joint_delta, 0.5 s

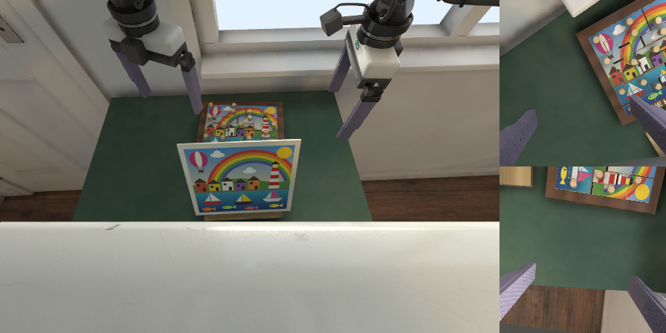R joints 105 40 -111 97 -80 78 -35, 484 -200 137, 0 0 -100, 100 -3 0, 128. L joints 105 33 -113 87 -76 77 29, 516 181 137, 0 1 -100, -37 -93 -1, 128. Torso joints 333. Base. Head 0 62. Camera 134 0 523, 47 0 -88, 0 -100 0

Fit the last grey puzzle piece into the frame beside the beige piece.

done
